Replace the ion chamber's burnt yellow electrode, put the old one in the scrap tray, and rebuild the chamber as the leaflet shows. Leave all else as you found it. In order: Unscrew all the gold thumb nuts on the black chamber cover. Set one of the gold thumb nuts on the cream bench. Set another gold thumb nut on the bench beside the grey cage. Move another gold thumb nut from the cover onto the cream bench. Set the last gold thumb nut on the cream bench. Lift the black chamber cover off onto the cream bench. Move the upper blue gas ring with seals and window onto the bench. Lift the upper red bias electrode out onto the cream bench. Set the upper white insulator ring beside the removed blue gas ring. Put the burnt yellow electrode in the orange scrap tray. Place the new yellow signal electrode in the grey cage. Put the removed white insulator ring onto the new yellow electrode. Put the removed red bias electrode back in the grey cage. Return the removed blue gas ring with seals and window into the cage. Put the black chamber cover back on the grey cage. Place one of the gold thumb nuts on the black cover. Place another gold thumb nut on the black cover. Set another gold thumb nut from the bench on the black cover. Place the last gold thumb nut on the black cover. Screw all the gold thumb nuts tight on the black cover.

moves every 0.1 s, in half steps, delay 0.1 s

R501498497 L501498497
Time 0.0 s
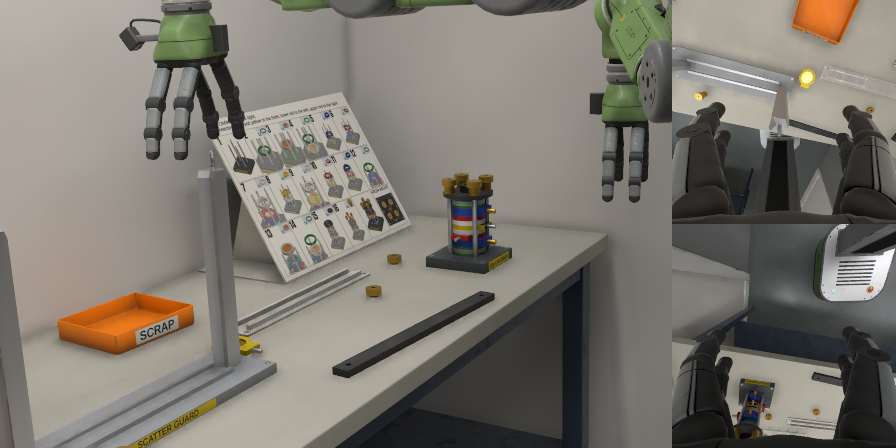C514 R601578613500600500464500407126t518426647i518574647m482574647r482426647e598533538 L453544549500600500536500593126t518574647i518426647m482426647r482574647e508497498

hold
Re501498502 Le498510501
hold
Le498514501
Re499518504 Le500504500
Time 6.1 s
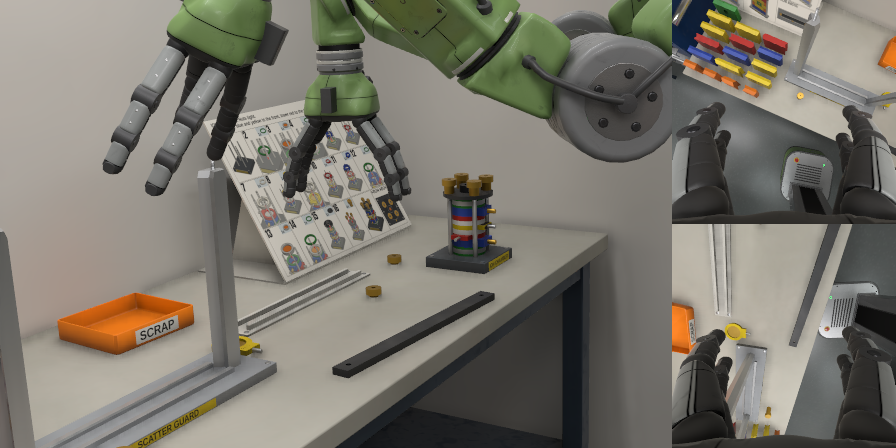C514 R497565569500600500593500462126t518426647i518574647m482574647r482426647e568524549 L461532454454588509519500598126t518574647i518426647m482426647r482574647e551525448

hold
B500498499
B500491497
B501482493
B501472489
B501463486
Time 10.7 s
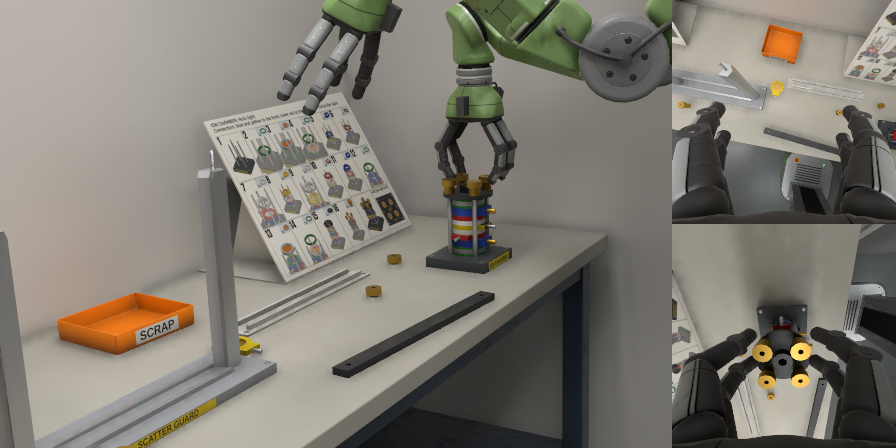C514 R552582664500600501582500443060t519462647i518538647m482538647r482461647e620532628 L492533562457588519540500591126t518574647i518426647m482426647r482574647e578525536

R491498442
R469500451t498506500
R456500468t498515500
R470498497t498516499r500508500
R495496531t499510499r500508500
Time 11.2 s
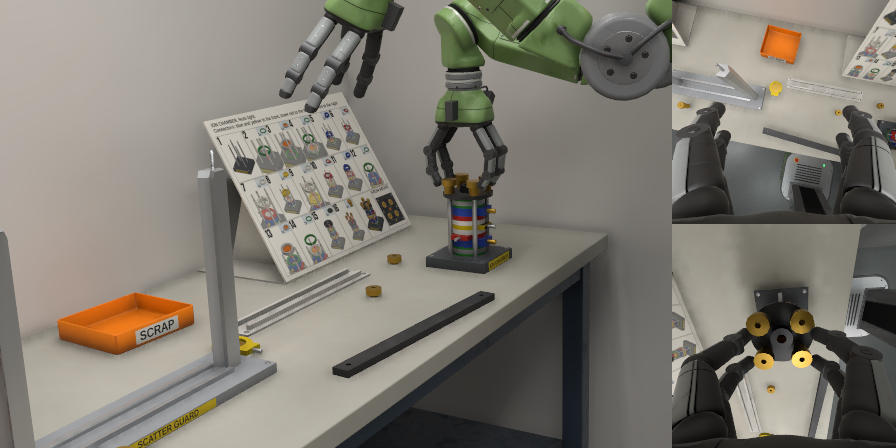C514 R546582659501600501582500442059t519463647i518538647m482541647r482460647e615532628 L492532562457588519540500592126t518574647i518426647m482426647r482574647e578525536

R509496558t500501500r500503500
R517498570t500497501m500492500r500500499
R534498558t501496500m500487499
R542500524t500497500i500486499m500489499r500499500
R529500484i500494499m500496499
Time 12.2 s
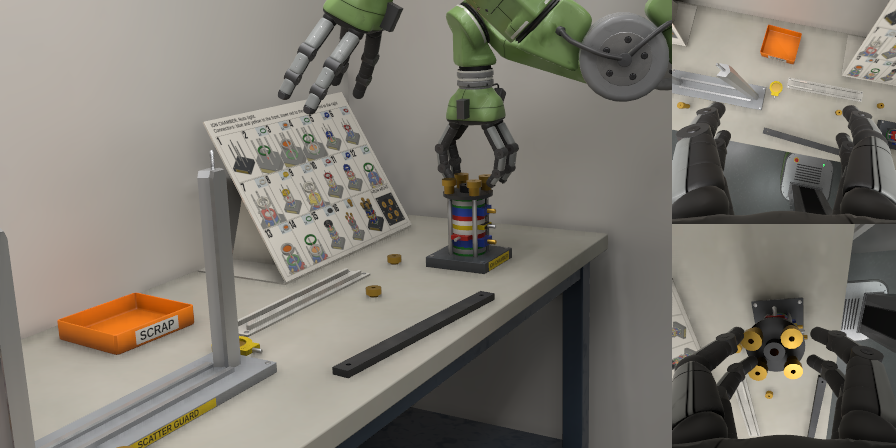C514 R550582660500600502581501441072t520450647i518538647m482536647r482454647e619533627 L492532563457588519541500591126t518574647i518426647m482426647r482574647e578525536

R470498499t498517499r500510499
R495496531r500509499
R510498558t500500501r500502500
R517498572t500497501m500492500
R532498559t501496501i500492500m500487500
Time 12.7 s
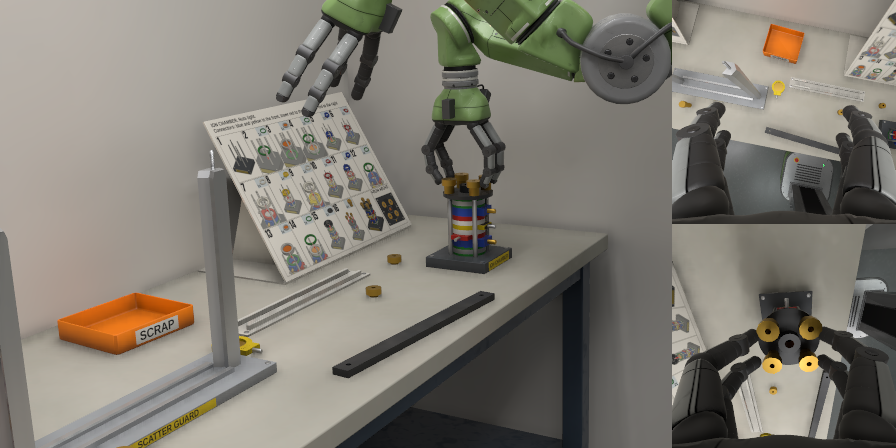C514 R548582666501600501582500442069t518464647i518549647m482544647r482463646e615531631 L492533560457588520540499592126t518574647i518426647m482426647r482574647e578525536

R541500522t500498500i500487500r500499500
R530502484i500494500m500496500
R508498460i500499500m500494500
R497500438
R490498436m500501500
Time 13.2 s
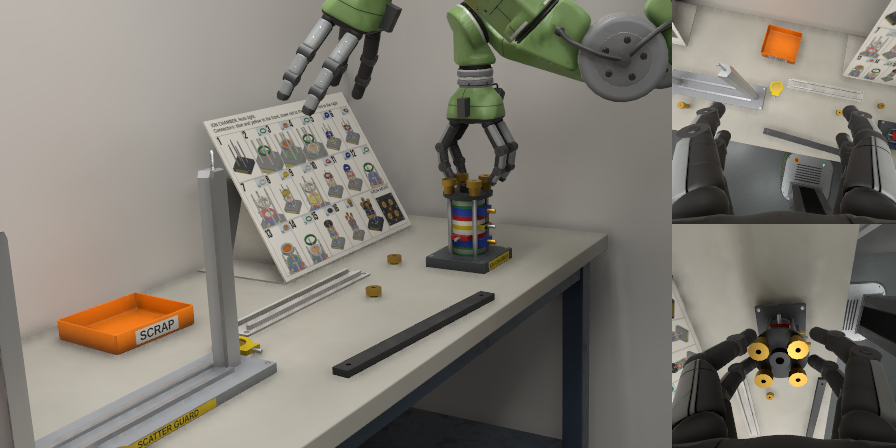C514 R553582663500600502581501442065t520457647i518537647m482536647r482461646e621533627 L492532562457588519541500591126t518574647i518426647m482426647r482574647e578525536

R469498451i500501500
R454498469t498515500
R470500499t498517499r500510500
R496496533t499508499r500509500
R510496558t500500499r500502500
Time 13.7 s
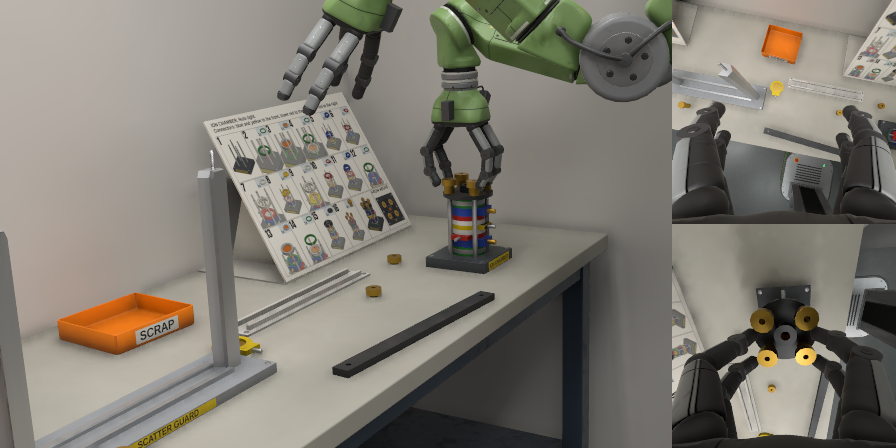C514 R546582660501600500582499443057t518466646i518538647m482545647r482462647e615532629 L491533560457588519540500592126t518574647i518426647m482426647r482574647e578525536

R517498570t501497501m500492500
R531498557t501497500i500492499m500487499
R542500524i500487499r500499500
R529502484t500499500i500494500m500496500
R508498460i500499500
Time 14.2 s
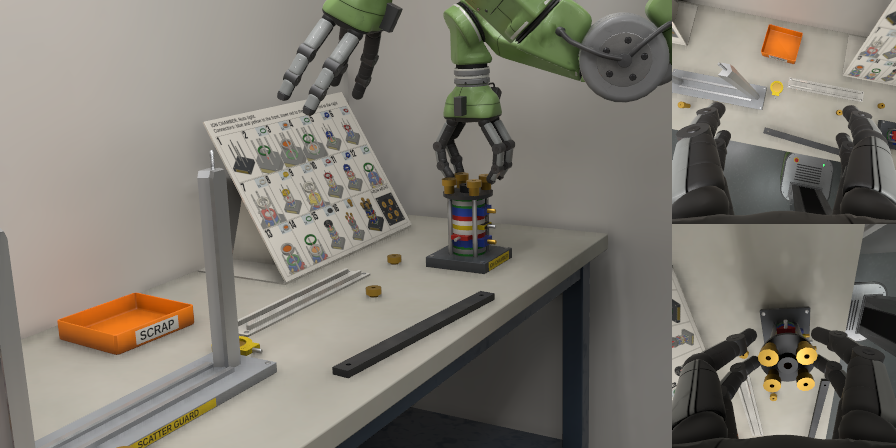C514 R553582667500600500582500442059t519462646i518537646m482539646r482460647e619532630 L491533562457588519540500591126t518574647i518426647m482426647r482574647e578525536

R497500438
R490498436i500501500m500501500
R469498451
R455498471t498515500
R473500500t498516500r500510500
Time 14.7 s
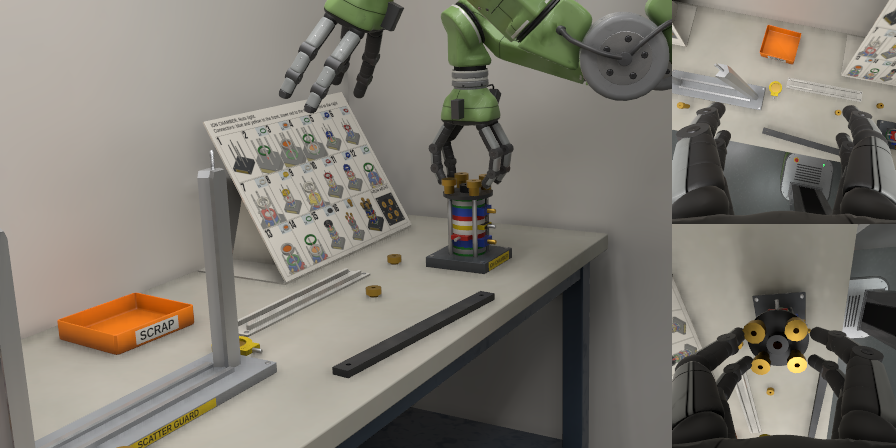C514 R547582658501600501581500442063t519458647i518537646m482539647r482457647e617533627 L492532563457588519540500591126t518574647i518426647m482426647r482574647e578525536

R496496533t499509499r500509499
R510496558t499500500r500502500
R517498570t500497500m500492499
R531498557t501496500i500492500m500487499
R541500522i500487500r500499500
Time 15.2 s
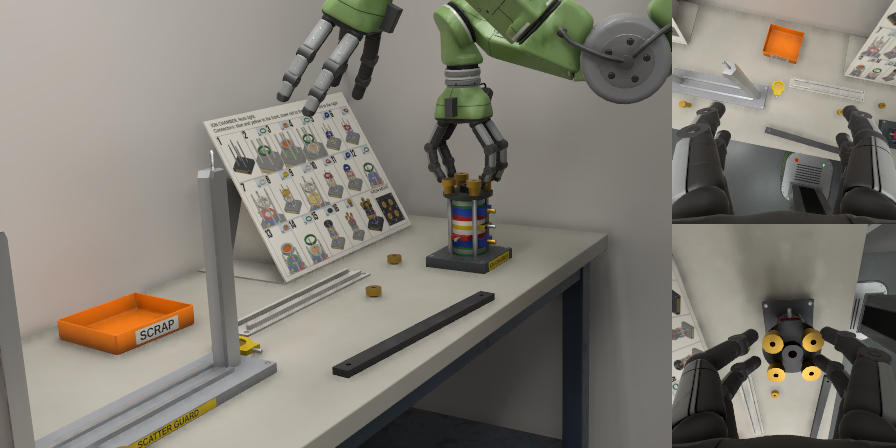C514 R550581668500600500582500442063t518463647i518542647m482540646r482463647e616531631 L492532561457588519540500591126t518574647i518426647m482426647r482574647e578525536

R529502484t500499500i500494500m500496500
R508498460i500499500
R497498438
R490498436m500501500
R469500451t499507500i500501500
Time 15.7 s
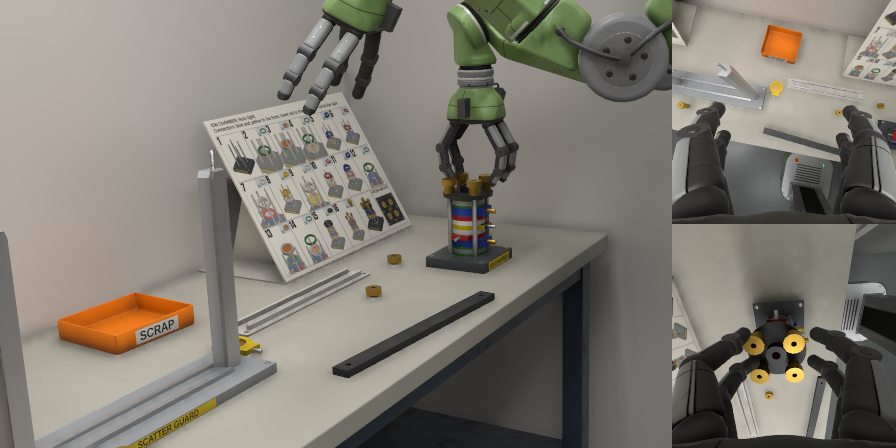C514 R552582661500600503581501441072t520449647i518537647m482536646r482458647e621533627 L492532563457588519541500591126t518574647i518426647m482426647r482574647e578525536

R455500471t498516500
R473498500t498516499r500510500
R496496533t499508499r500509500
R509496558t500499500r500502500
R517498572m500492500
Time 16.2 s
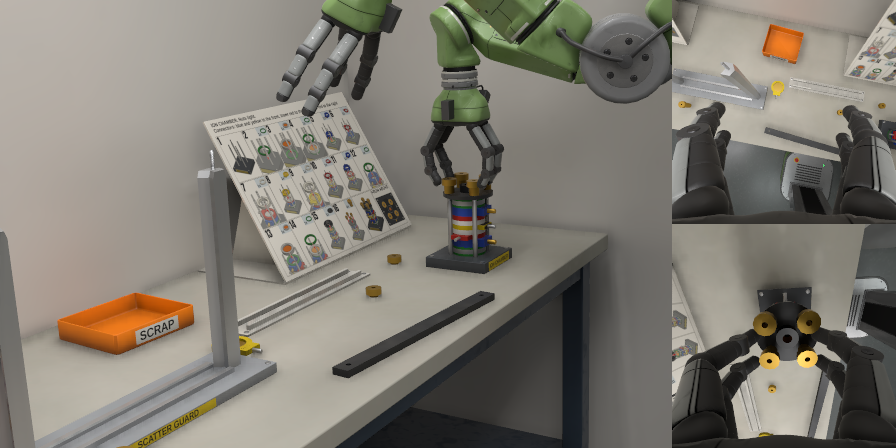C514 R546582662501600500582499442064t518465646i518545647m482548647r482464647e615532630 L491533560457588520540499592126t518574647i518426647m482426647r482574647e578525536

R532498559t501496501i500492500m500487500
R541500522t500498500i500487500r500499500
R529500484t500499500i500495500m500496500
R508498460i500499500m500494500
R497500438
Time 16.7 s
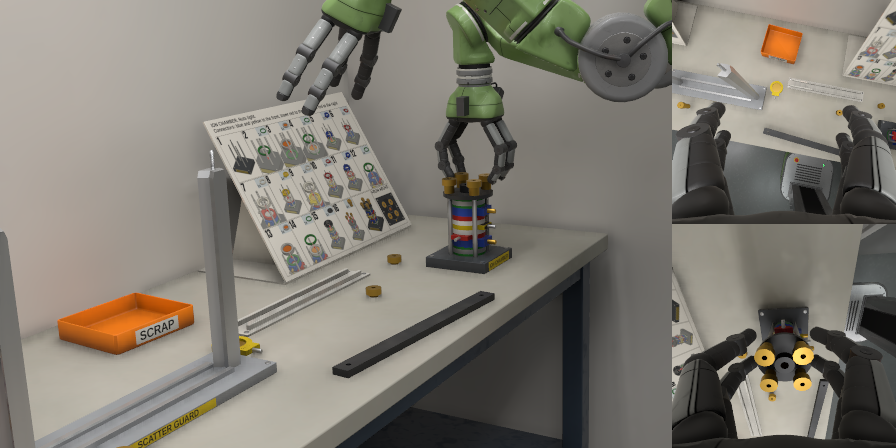C514 R553582665500600500582500442059t518462647i518537647m482537647r482460647e620533628 L492533562457588519540500591126t518574647i518426647m482426647r482574647e578525536

R490498436i500501500m500501500
R471500451
R457500470t498515500
R473498500t498517499r500510499
R496496533t499509499r500509499
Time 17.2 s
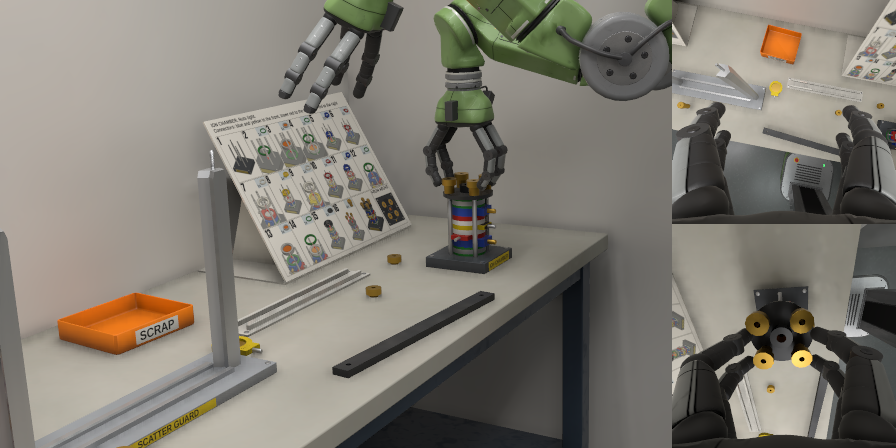C514 R546582659501600501582500442059t518463647i518538647m482541647r482460647e616532628 L492532562457588519540500592126t518574647i518426647m482426647r482574647e578525536

R509496558t500501500r500503500
R515498571t501496501m500492500
R531498557i500492499m500488499r500499500
R542500526i500486499m500490499r500499500
R534500508i500494499m500496499r500499500
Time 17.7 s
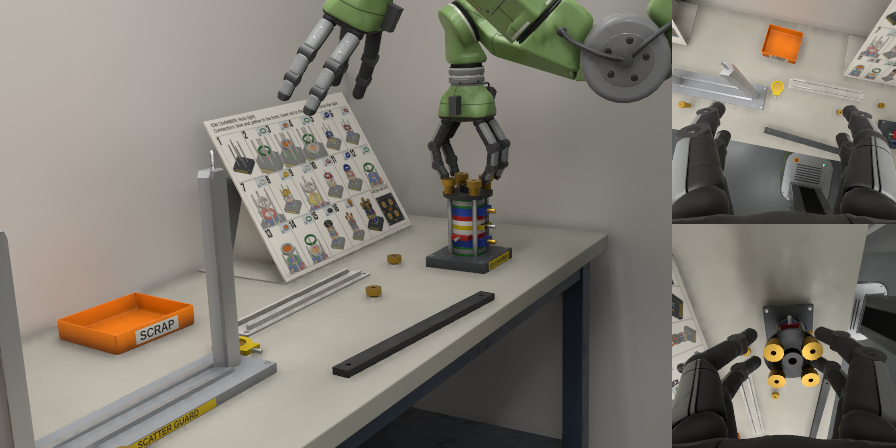C514 R552582668500600500582500442060t519462647i518539646m482542647r482463646e618532631 L492533562457588519540500591126t518574647i518426647m482426647r482574647e578525536

R516498503i500499500
Rm500493500
Rm500493500
R501498497m500493500r500504500
R499500479r500505500
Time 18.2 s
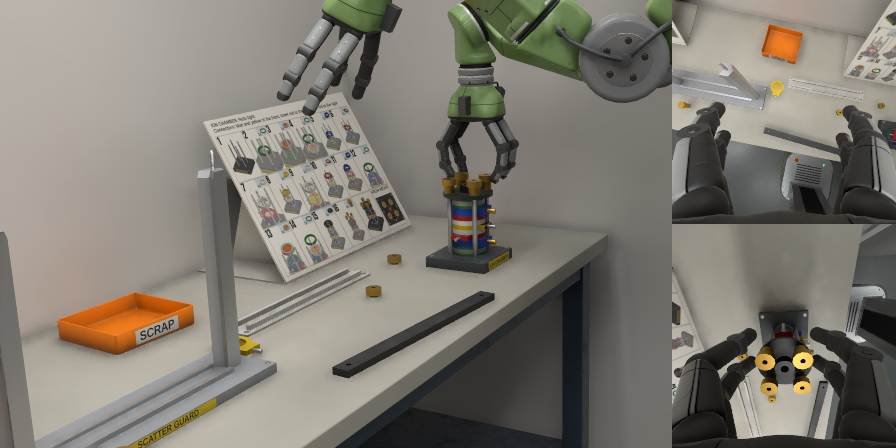C514 R553582669500600501582500443059t519462647i518537646m482540647r482459647e619533630 L492532561457588519540500591126t518574647i518426647m482426647r482574647e578525536

R495500458m500493500r500506500
R493500441m500496500
R488498439i500501500m500502500
R469498451t498505499m500504500r500499500
R454498469t498514499
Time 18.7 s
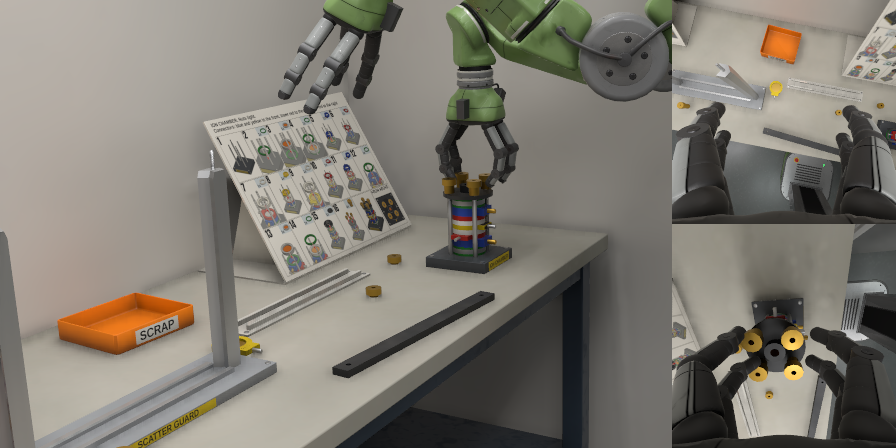C514 R550582660500600502580501441071t520451647i518538646m482535647r482456647e619533627 L492532564457588519541500591126t518574647i518426647m482426647r482574647e578525536

R469498495t498515498r500507499
R495496529t498510499m500499500r500507499
R508496556t499500500m500496500r500502500
R517498570t500497501m500492499
R534498558t501496501i500493500m500487499
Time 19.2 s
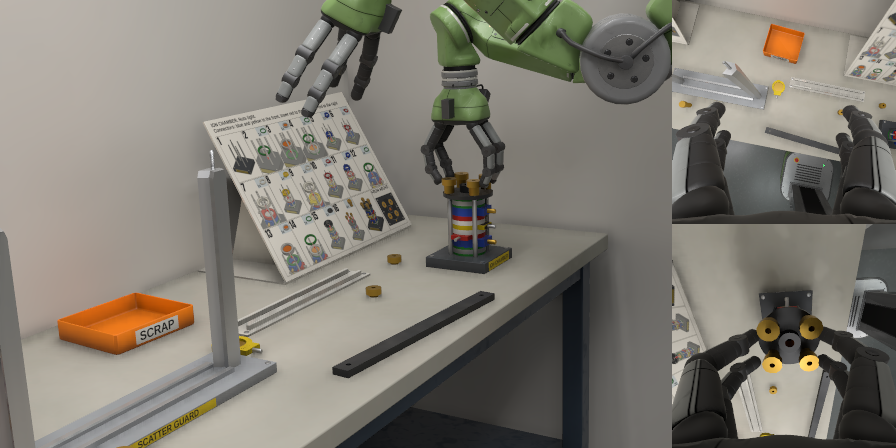C514 R548582665501600500582499442070t518464646i518549646m482546647r482462646e614532631 L491533559457588520540499592126t518574647i518426647m482426647r482574647e578525536

R542500526i500486500m500488499
R529502484t500499500i500493500m500496500
R508500460i500498500
R497498438i500501500
R489498434m500501500
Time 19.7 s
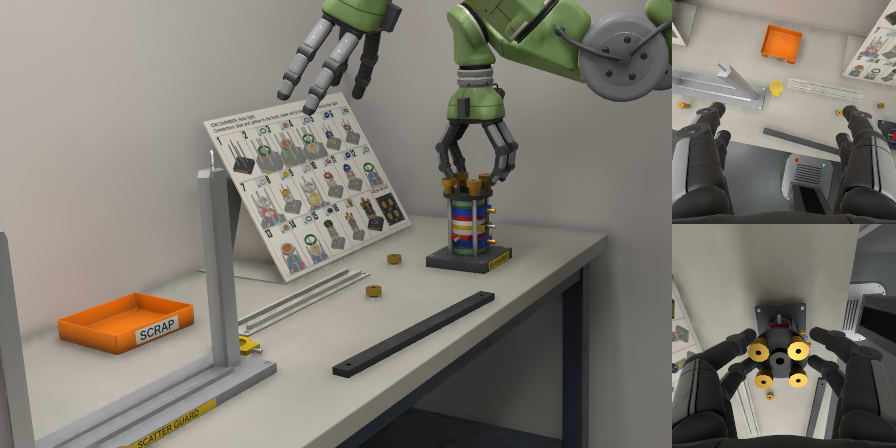C514 R553582662500600502581501442065t520456647i518537646m482536646r482461647e620534627 L492532562457588519541500591126t518574647i518426647m482426647r482574647e578525536

R469498451
R454498469t498515500
R473498500t498517499r500510499
R496496533t499508499r500509499
R509496558t499500500m500497500r500502500
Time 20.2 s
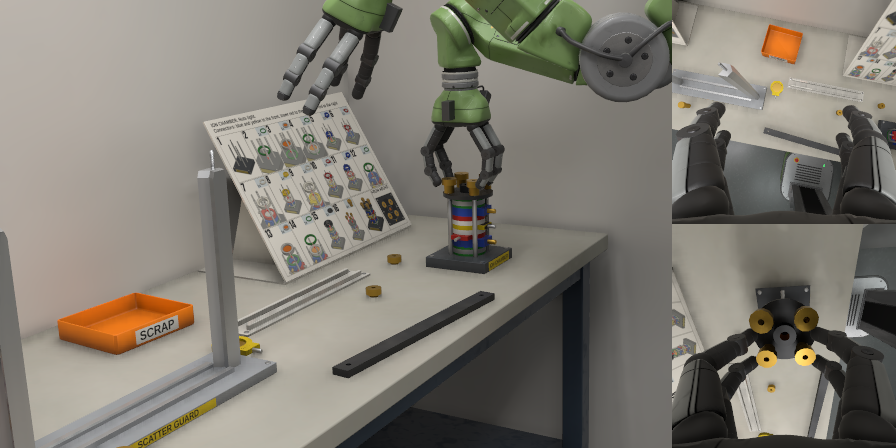C514 R546582660501600500582499442057t518466646i518539646m482544647r482462646e615532629 L491533560457588519540500592126t518574647i518426647m482426647r482574647e578525536

R517500570t500497500m500492500
R532500559t501496501i500492500m500488500
R542500524t501498500i500487500m500489500r500499500e532498494 Le500502500
R529500484i500494500m500496500
R507498458i500499500m500494500
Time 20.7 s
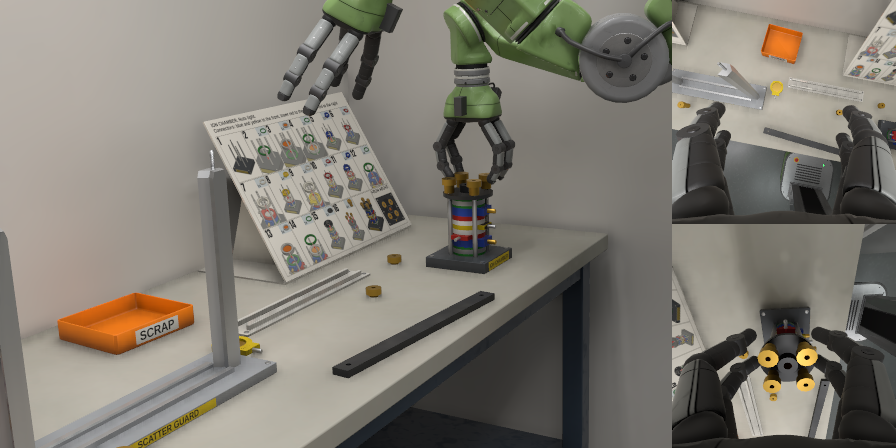C514 R553582667500600500582500442059t519462646i518537647m482539647r482460647e619532630 L491532562457588519540500591126t518574647i518426647m482426647r482574647e578525536

R497500438
R490498436m500501500
R469498451
R455498471t498515500
R473498500t498517500r500510500
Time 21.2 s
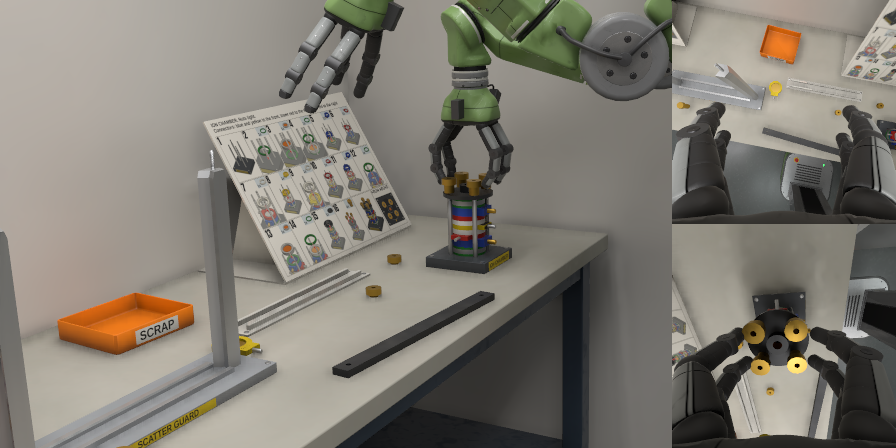C514 R547582658501600500581500442063t519458647i518537647m482538647r482456646e617532627 L492532563457588519540500591126t518574647i518426647m482426647r482574647e578525536

R496496533r500509500
R509498558t499500500r500503500
R517498570t500496500m500492499r500500501
R531498557i500492500m500487499r500498500
R541500522i500487499
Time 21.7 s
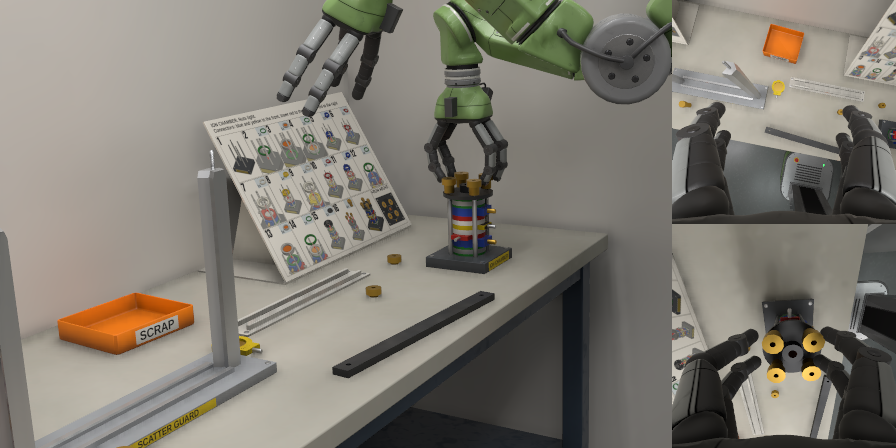C514 R550581668500600500582500442063t518463646i518542647m482539646r482463647e616531631 L492532561457588519540500591126t518574647i518426647m482426647r482574647e578525536

R530502482i500495500m500497500
R509500457i500499500
R496500436r500503500
R488498437i500501500m500501500
R469498451
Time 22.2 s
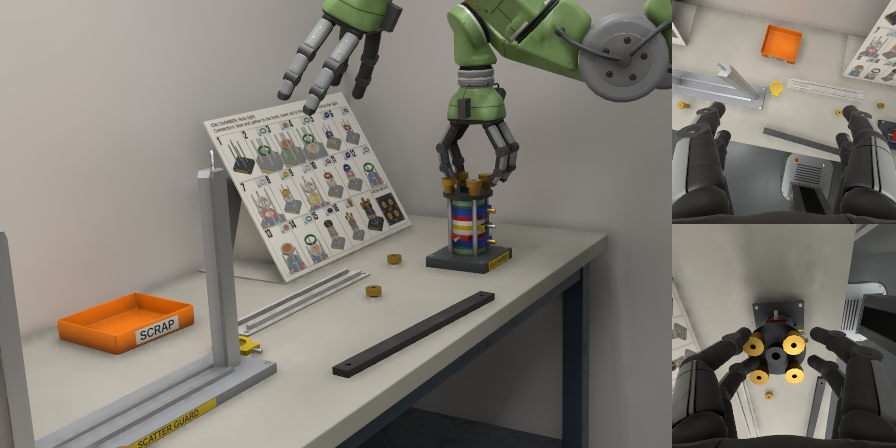C514 R552582661500600503581501441072t520450647i518537647m482537646r482459647e621533627 L492532563457588519541500591126t518574647i518426647m482426647r482574647e578525536

R454500469t498515500
R472500499t498517499r500510499
R496496533t499508499r500508499
R509496560t500499500m500497500r500502500
R517498570m500492500
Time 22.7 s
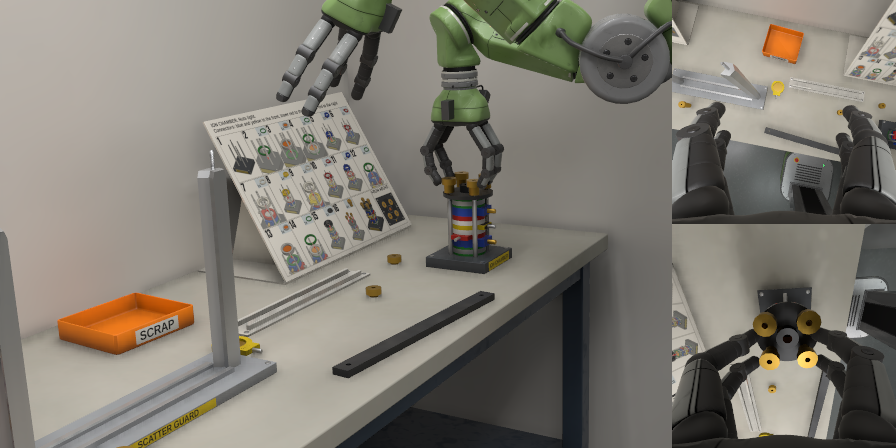C514 R547582662501600500582499442064t518465646i518545647m482548646r482463646e615531630 L491533560457588520540499592126t518574647i518426647m482426647r482574647e578525536

R531500555i500493500m500487500
R540502519i500488500r500499500
R530502482t500499500i500496500m500497500
R509500457i500499500m500495500
R497498438
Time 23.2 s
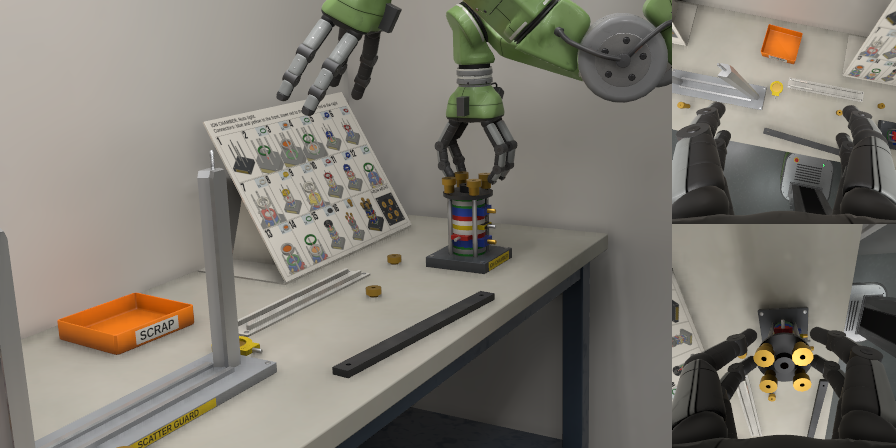C514 R553582664500600500582500442059t518462646i518537647m482537646r482460646e620533628 L491533562457588519540500591126t518574647i518426647m482426647r482574647e578525536

R488498439m500501500r500502500
R469498451
R454498469t498515500
R472500499t498517499r500510500
R496496533t499508499r500508500
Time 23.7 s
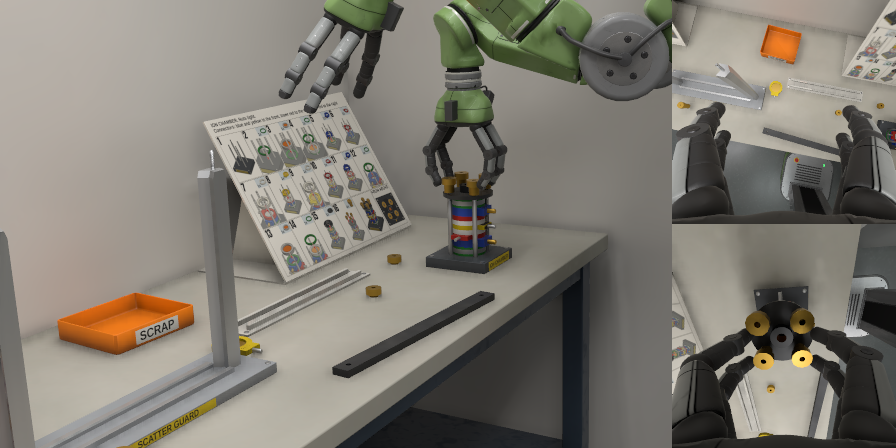C514 R546582658501600501582500442058t518463646i518537647m482541647r482460647e615532628 L492532562457588519540500592126t518574647i518426647m482426647r482574647e578525536

R509496558t500499500r500502500
R517498570m500492500
R533500556t501496501m500487500r500499500
R542502520t500498500i500489500
R530502482i500496500m500497500
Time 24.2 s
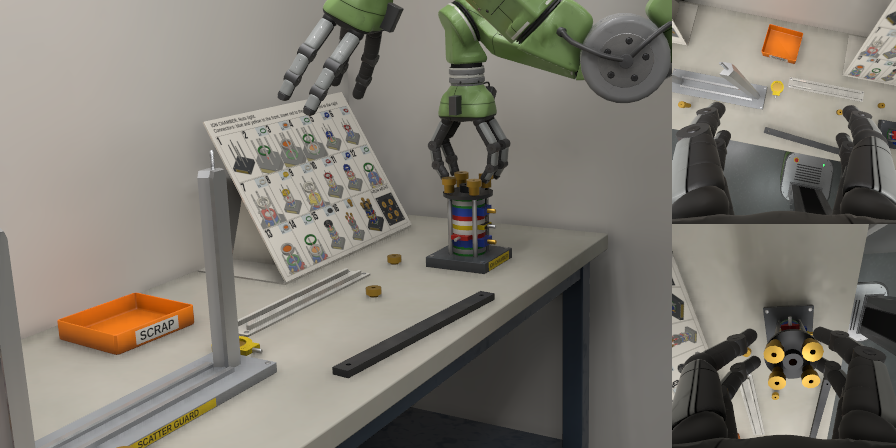C514 R552582668500600500582500442061t518462647i518539647m482541647r482463647e618532630 L492532562457588519540500591126t518574647i518426647m482426647r482574647e578525536

R507500456i500499500m500495500
R494500437i500501500
R488498437m500501500
R469498451t499507500m500501500
R456498468t498515500
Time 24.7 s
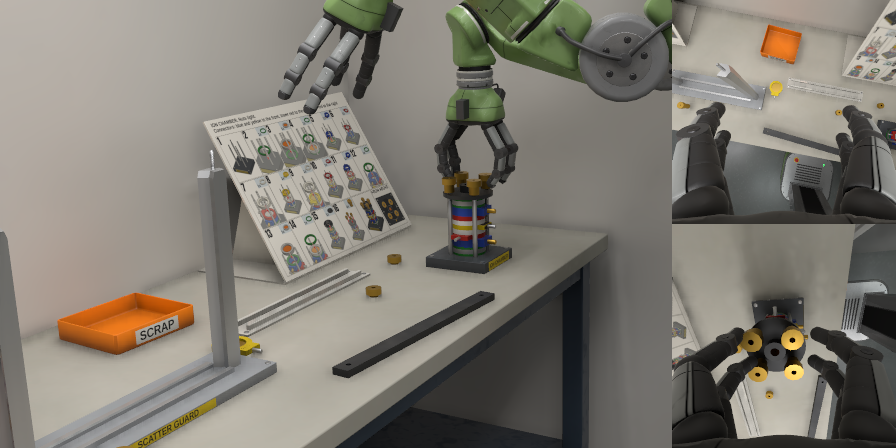C514 R550582660500600501581501441071t519451647i518538647m482537647r482453647e619533627 L492532563457588519541500591126t518574647i518426647m482426647r482574647e578525536

R473498500t499516500r500510500
R496496533r500509500
R509496558t500500499r500502500
R517498570t500497500m500492500
R531500557t500497500i500493500m500487499
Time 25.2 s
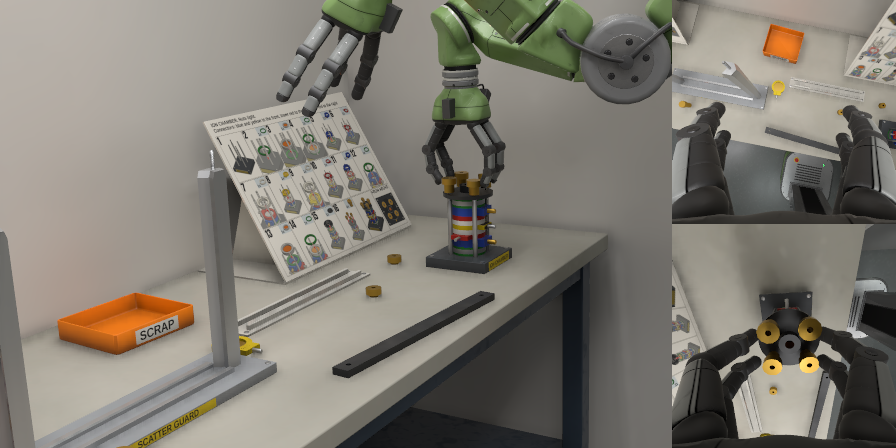C514 R548581666501600501582500442068t518464646i518547647m482544647r482463647e615531631 L492532560457588520540499592126t518574647i518426647m482426647r482574647e578525536

R540502520i500488500r500499500
R530502482i500496500m500496500
R509500457i500499500
R497498438i500501500
R488498437m500501500
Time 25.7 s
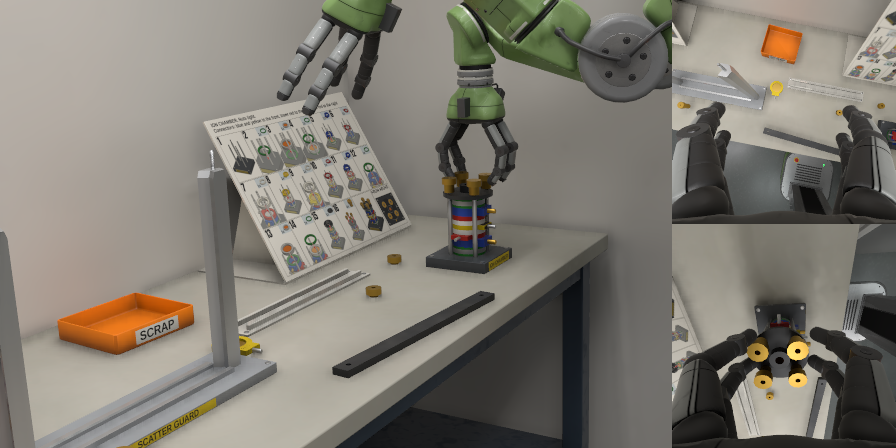C514 R553582663500600502581501442064t520457647i518537647m482536646r482461647e621533627 L492532562457588519541500591126t518574647i518426647m482426647r482574647e578525536

R469498451
R453500465t498512500m500502500
R465502476t498514499r500510499
Rt499506500r500509499
Rt500499500r500502500
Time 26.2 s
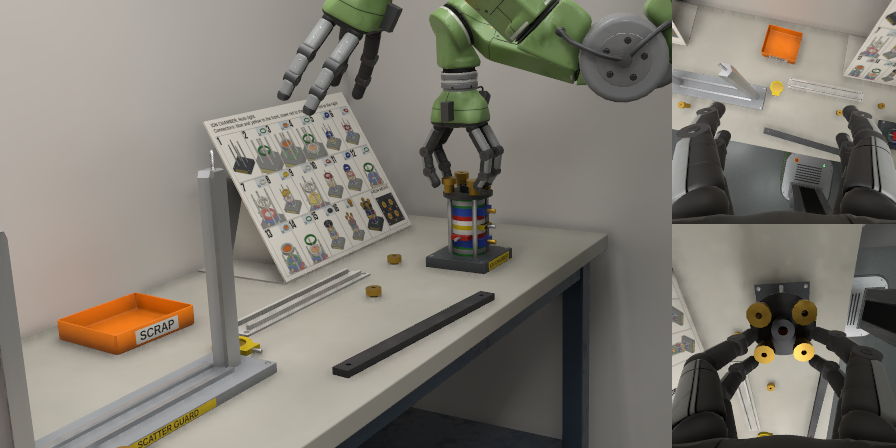C514 R545582656501600501582500443057t518465646i518538647m482538646r482463646e615532627 L491533561457588519540500592126t518574647i518426647m482426647r482574647e578525536

hold
hold
hold
R501498502
R501498502
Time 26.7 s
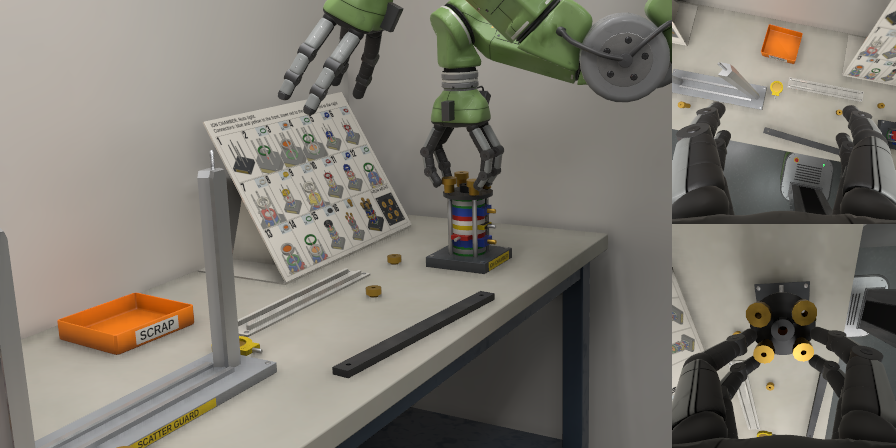C514 R545582657500600500582500443060t518462646i518538647m482538646r482462647e615532627 L492532562457588519540500591126t518574647i518426647m482426647r482574647e578525536

R503500503
hold
hold
hold
R504498505
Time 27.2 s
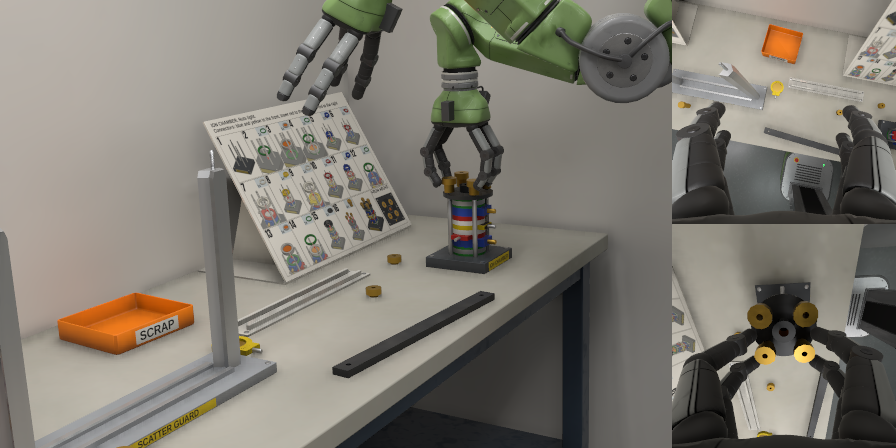C514 R546582657500600501582500443060t518462646i518538647m482538646r482462647e615532627 L492532561457588519540500591126t518574647i518426647m482426647r482574647e578525536

R506498523
R508498544
R512498561m500495500
R516498568m500490500
R528500548i500489500m500488500
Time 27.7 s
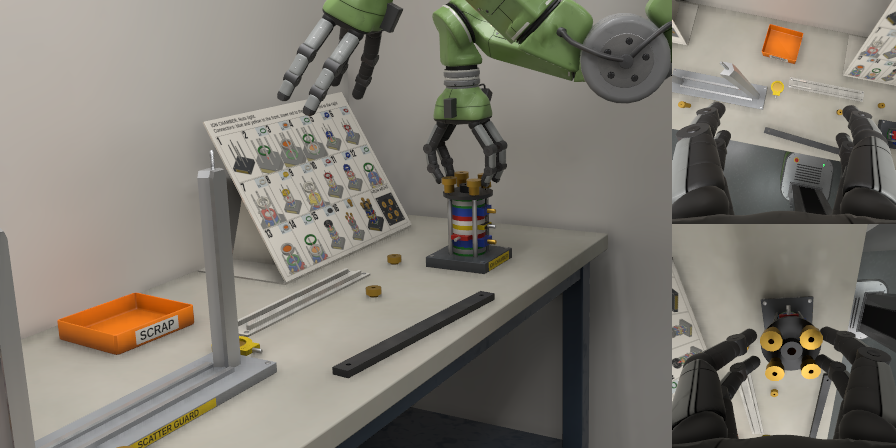C514 R548582668501600500582500443066t518462646i518544647m482541647r482462647e614531632 L492532561457588519540500591126t518574647i518426647m482426647r482574647e578525536

R542502512i500491500m500496500
R535502486i500497500m500496500
R515502463i500500499
R498500444i500501500
R489500440m500501500
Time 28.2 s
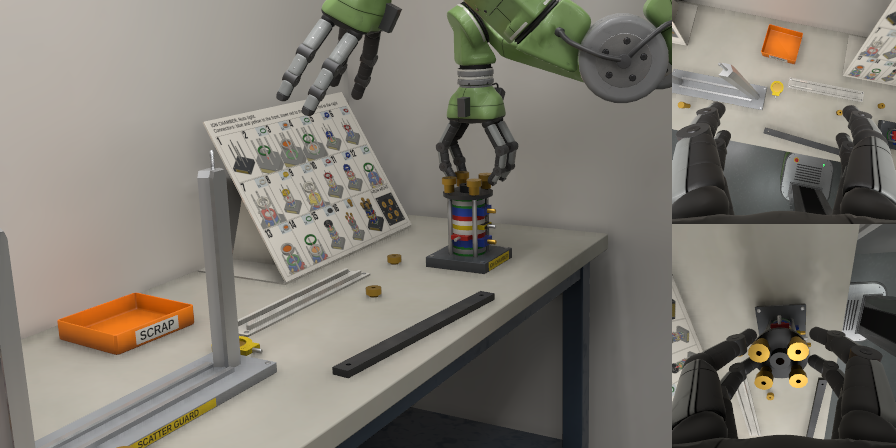C514 R553582663500600502582501442061t519460647i518537646m482536647r482462647e620533627 L492532562457588519541500591126t518574647i518426647m482426647r482574647e578525536

R469500456
R453504473t497506500
R465502495t498511500
R492498528t499509500
R508496556t500502500m500493500
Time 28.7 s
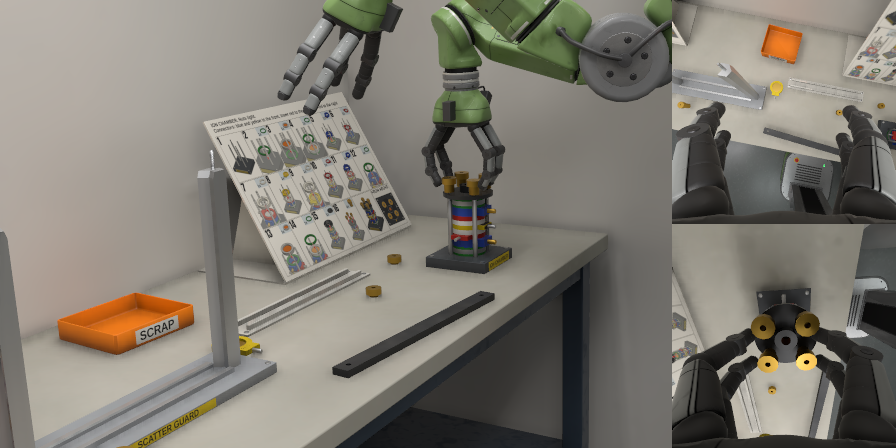C514 R546582661501600500582499442062t518463647i518541647m482547647r482461647e615532629 L491533561457588519540500592126t518574647i518426647m482426647r482574647e578525536

R516496568t500499500m500489500
R526498548i500490500m500486500
R536502513t500498500i500488499m500493499
R529502499i500496500m500497500
Ri500499500
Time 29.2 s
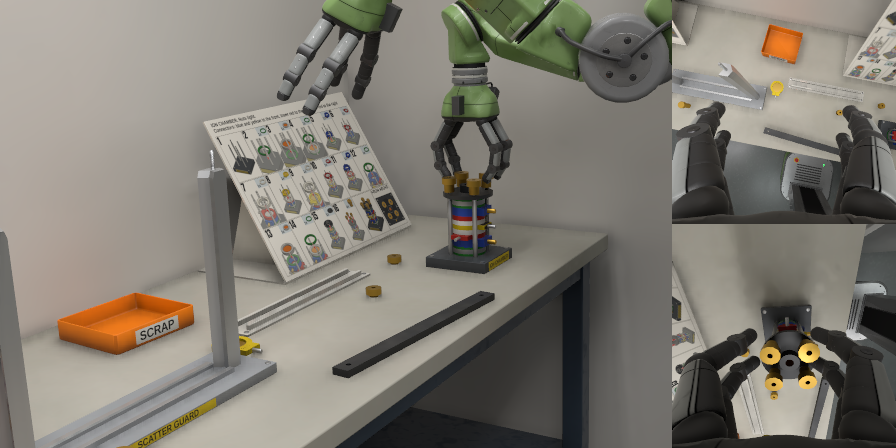C514 R552582668500600500582500442058t518462647i518536646m482540646r482462647e618532630 L491533562457588519540500591126t518574647i518426647m482426647r482574647e578525536

Ri500502500
Rm500495500
hold
Rm500495500
R503500501
